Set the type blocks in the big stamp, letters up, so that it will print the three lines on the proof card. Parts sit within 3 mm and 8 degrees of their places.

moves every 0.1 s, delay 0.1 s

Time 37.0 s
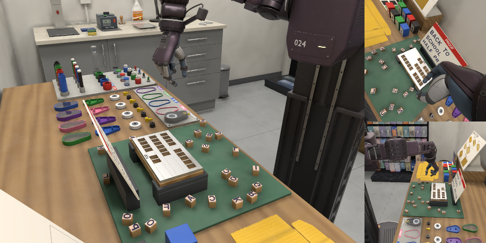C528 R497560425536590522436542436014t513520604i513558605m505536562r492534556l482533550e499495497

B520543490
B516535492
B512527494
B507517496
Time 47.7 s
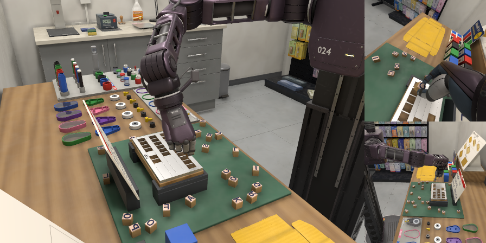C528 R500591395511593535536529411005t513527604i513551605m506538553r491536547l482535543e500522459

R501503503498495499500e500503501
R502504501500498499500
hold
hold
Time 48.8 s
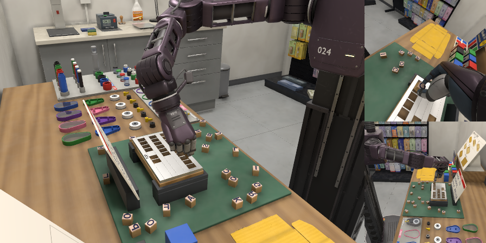C528 R500593396509594533544525414005t513527604i513551605m506538553r491536547l482535543e500524460

R500504499
R501508500499500500500
R502509502
R502508503
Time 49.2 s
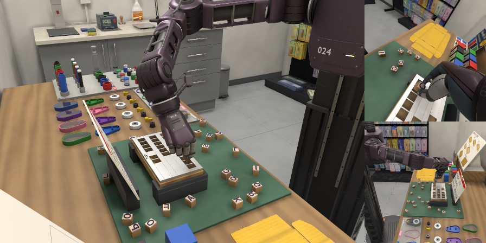C528 R499595396509594532545524414005t513527604i513551605m506538553r491536547l482535543e500525460

R502506502
R502504500
R501502497
R500501495499500501500
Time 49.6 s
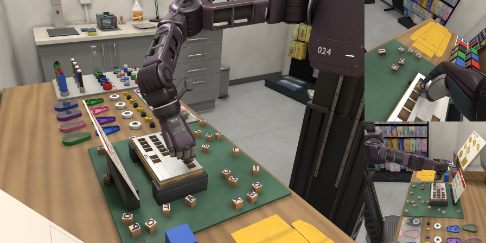C528 R499598396509595531544524414005t513527604i513551605m506538553r491536547l482535543e501527460

R501501499490500503500
R502501504480500505500
R504502508476500506500
R504503508478500506500
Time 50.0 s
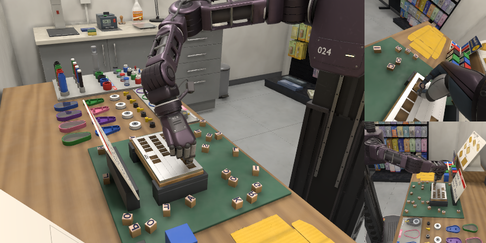C528 R499599397503599511543508410005t513527605i513550605m506538553r491536547l482535543e501529471

R503503505486500504500
R502502502
hold
hold
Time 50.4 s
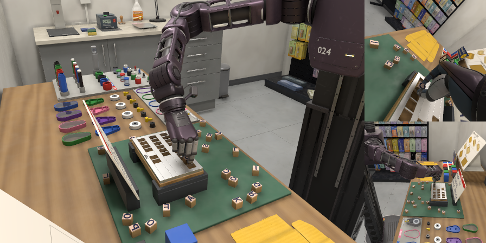C528 R500600397500600498543499410005t513527605i513550605m506538553r491536547l482535543e502531477

hold
Rt501511496i502491497
Rt500504499i500497499
Rt500499500i500501500
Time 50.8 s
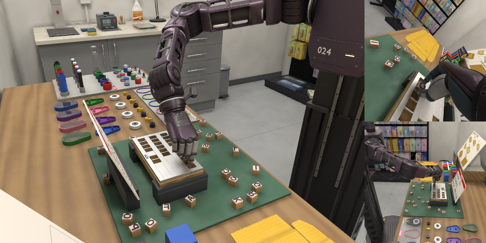C528 R500600397500600499543499410005t513527604i513551605m506538553r491536547l482535543e502531477

Rt500496500i499503500
Rt500495500i500504500
hold
Rm500500502r500499502l500499502
